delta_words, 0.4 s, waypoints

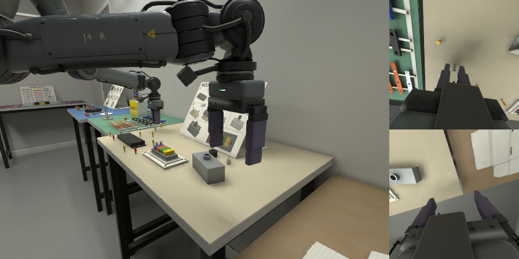R 69 126 346, 0 100 0, 50 0 -87, 94. L -220 225 1072, 1 100 0, 62 0 -79, 22. Base. Camera 280, 0 25 97, 100 2 0

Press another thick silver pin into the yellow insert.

R right 0 L right 1 down 15 near 4
